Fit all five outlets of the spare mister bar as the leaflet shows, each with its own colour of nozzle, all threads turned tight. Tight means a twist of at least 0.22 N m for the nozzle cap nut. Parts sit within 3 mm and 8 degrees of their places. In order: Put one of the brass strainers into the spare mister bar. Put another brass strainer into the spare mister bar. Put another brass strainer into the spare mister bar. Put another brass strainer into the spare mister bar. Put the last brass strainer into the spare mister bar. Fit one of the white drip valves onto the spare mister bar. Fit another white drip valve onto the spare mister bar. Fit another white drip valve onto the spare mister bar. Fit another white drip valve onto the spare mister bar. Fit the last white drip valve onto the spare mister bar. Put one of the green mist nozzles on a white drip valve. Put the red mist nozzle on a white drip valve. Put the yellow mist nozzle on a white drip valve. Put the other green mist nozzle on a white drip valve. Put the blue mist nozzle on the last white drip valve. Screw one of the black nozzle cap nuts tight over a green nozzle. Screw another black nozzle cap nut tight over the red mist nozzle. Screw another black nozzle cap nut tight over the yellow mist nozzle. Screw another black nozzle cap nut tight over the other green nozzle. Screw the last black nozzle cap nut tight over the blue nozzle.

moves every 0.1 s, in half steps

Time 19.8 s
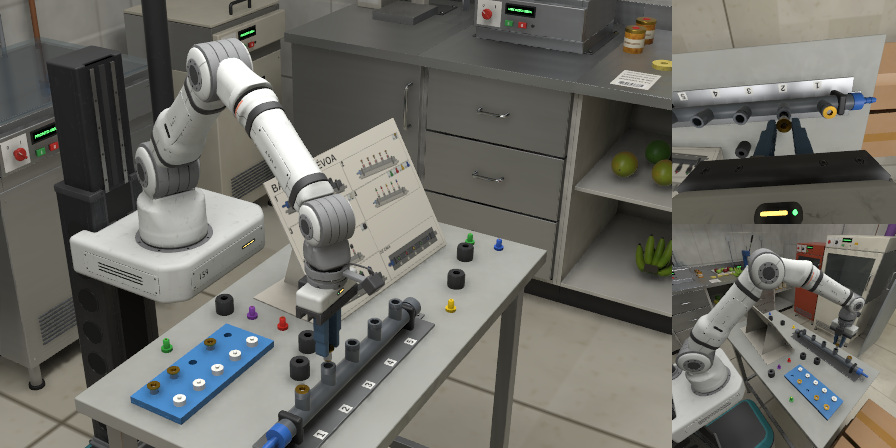C527 R496714565500600500447500415022e450619638

R501506498
hold
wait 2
R500502500
R500504500
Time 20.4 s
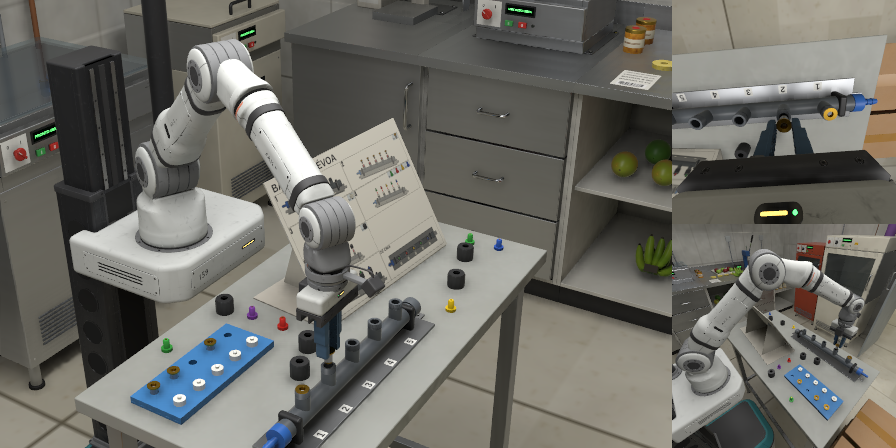C527 R496715564500600500447500415022e451619637

R499508502
R499510502
R500512500
R500512500
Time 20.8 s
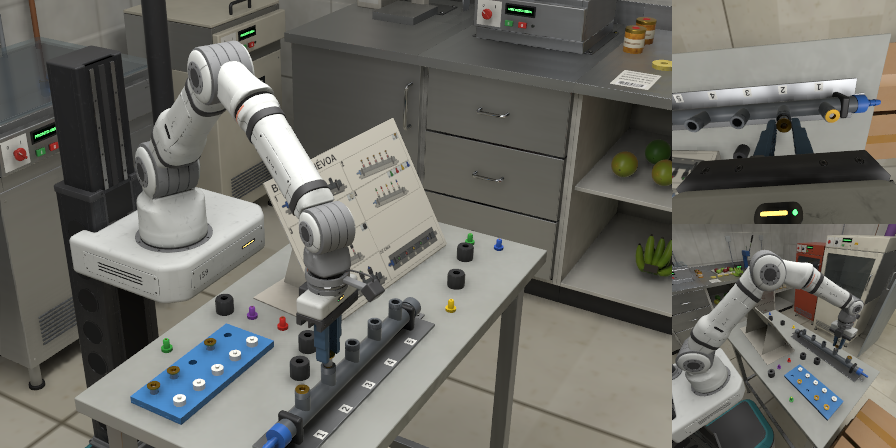C527 R496717564500600500447500415022e451620637

R500512500
R499510502
R500510500
R500512500
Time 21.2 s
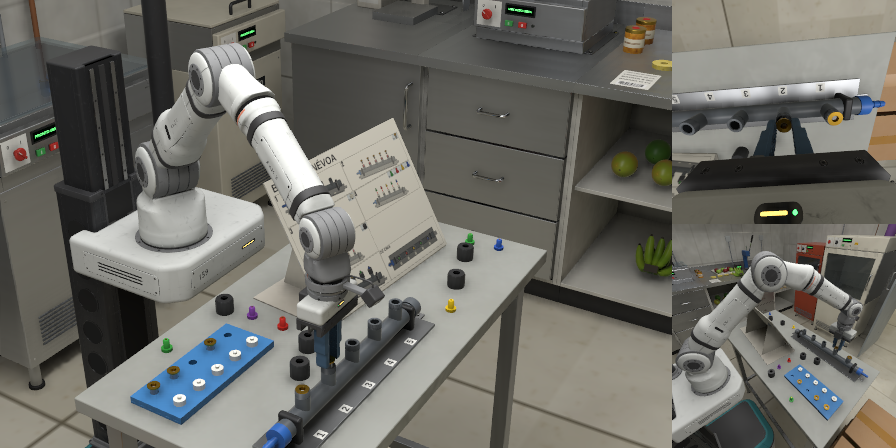C527 R496720565500600500447500415022e451620636

R500512500
R499510502
hold
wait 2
R500500500500500500510
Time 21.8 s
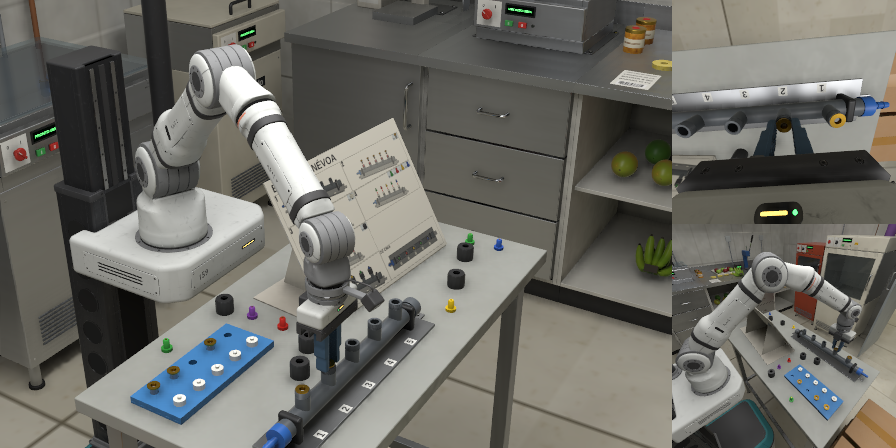C527 R496721565500600500447500415022e452621636

R500500500500500500509
hold
hold
hold
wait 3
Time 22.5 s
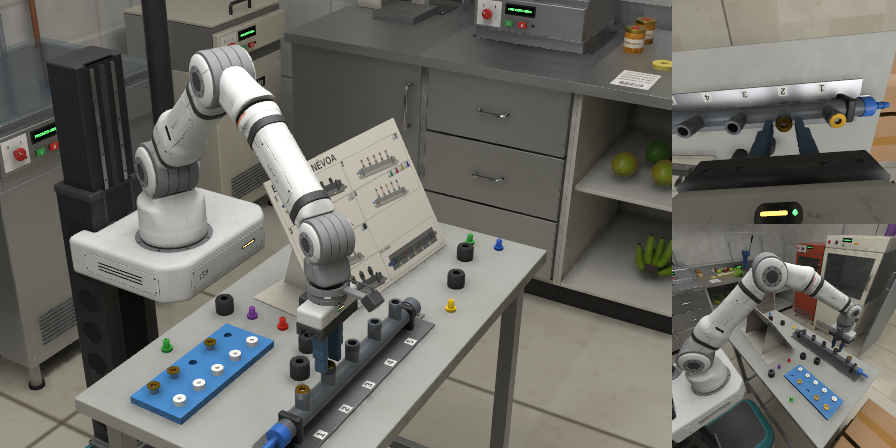C527 R496721565500600500447500415031e452621636

R496488502500500500503
R489478507
R465480523
R440494541
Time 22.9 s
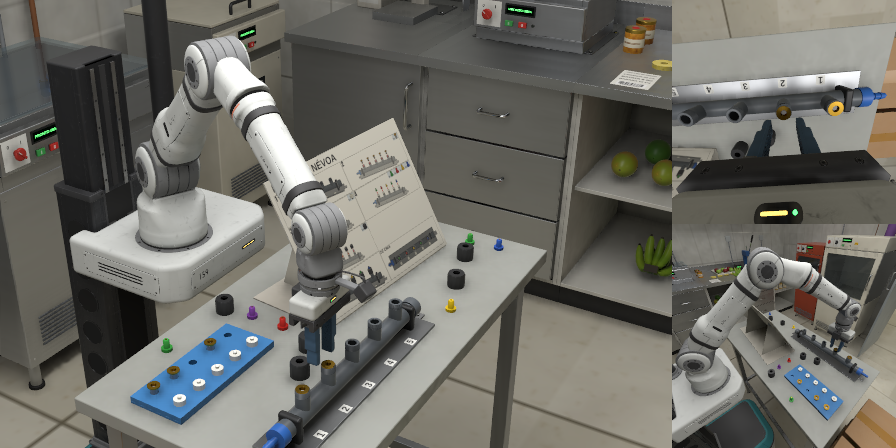C527 R493718567500600500447500415034e449618638

R419506555
R412514560
R410518563
R410520563
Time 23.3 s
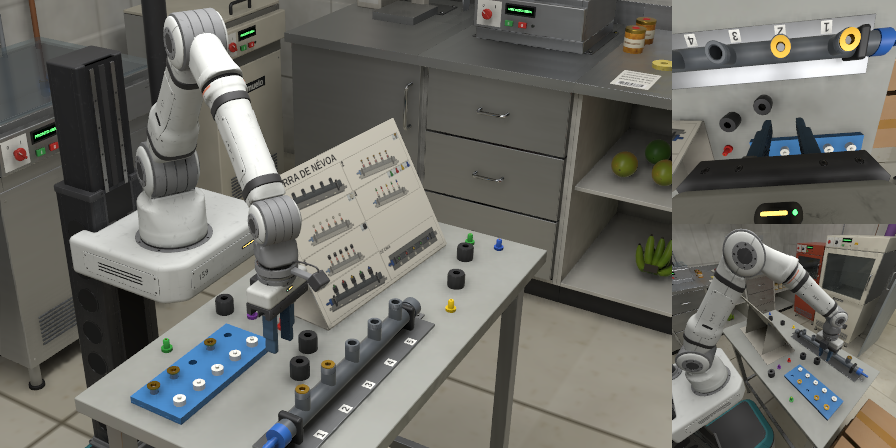C527 R474721580500600500447500415034e440608646

R408518562
R408518562
R410518563
R412520560
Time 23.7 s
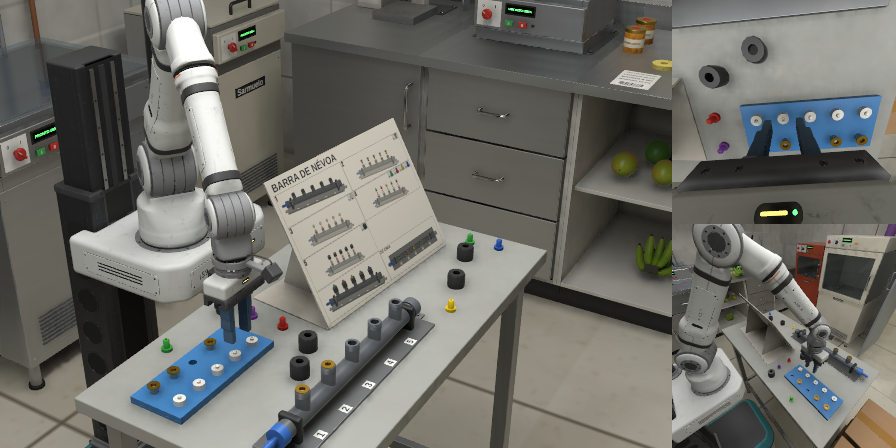C527 R455725594500600500447500415034e431601654

R423522553
R436524543
R460526527
R481524513
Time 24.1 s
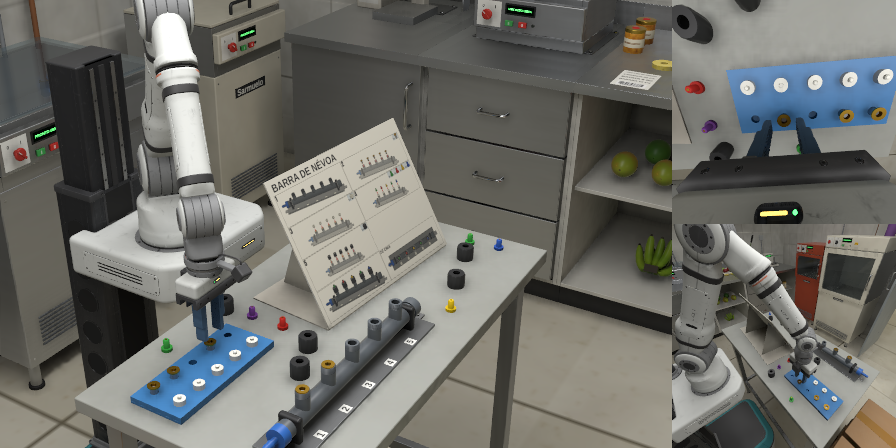C527 R443730601500600500447500415034e425598658

R495516503
R500506500
hold
R500500500
hold
